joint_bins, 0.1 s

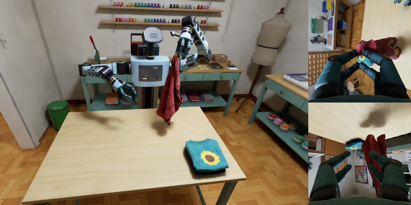R joints 97 82 -82 124 116 -48 -106, 468 -164 260, 43 71 -56, -83 55 6, 40, tips 19 -28 131, 19 28 131, -19 28 131, -19 -28 131. L joints 126 33 -64 80 93 -99 54, 500 122 530, 64 -29 -71, -76 -11 -64, 0, tips 19 10 128, 19 -6 128, -19 -5 128, -19 5 128. Torso joints 617. Base. Camera 1391 -154 788, -84 13 -53, 13 99 4

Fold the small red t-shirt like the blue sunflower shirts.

125 131 128 128 137 134 115 91 128 128 128 128 128 128 128 128 128 128 128 128 131 119 127 119 123 132 127 0 128 128 128 128 128 128 128 128 128 128 128 128 128 128 128 128
